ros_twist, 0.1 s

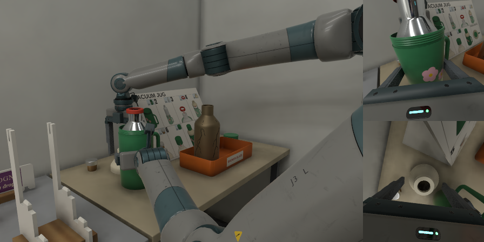R 790 -342 61, 0 0 -100, -99 14 0, 126. L 705 -258 91, 59 -77 -24, -80 -61 0, 109. Camera 295 502 387, 31 -93 -21, -95 -31 0

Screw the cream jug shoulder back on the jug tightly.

right_twist: {linear: {x: 0.006, y: 0.011, z: -0.082}, angular: {x: 0.00, y: 0.00, z: 0.00}}
right_gripper: {position: 0.126}
left_twist: {linear: {x: 0.000, y: 0.001, z: 0.000}, angular: {x: 0.00, y: 0.00, z: 0.00}}
left_gripper: {position: 0.099}
